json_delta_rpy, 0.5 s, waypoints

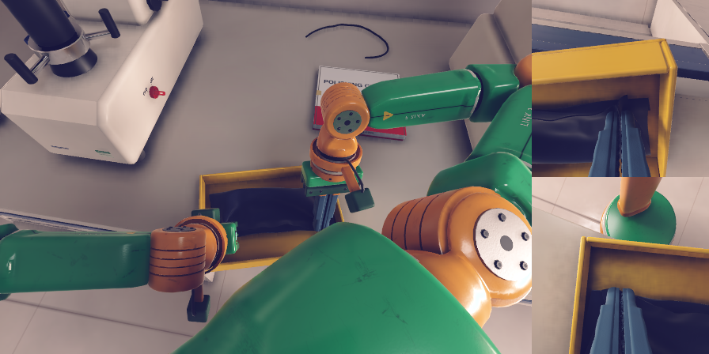R 184 -219 839, -24 15 -96, 48 88 1, 2. L 281 -72 830, 33 -28 -90, 53 84 -7, 2. Camera 106 -41 1297, 41 -29 -87, -58 -81 0

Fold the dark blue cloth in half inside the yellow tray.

{"right": {"position": {"x": -0.1, "y": -0.4, "z": -9.4}, "rotation": {"roll": 0.0, "pitch": 0.1, "yaw": 0.0}, "grip": 0.07}, "left": {"position": {"x": 0.3, "y": 0.0, "z": -0.1}, "grip": 0.00}}
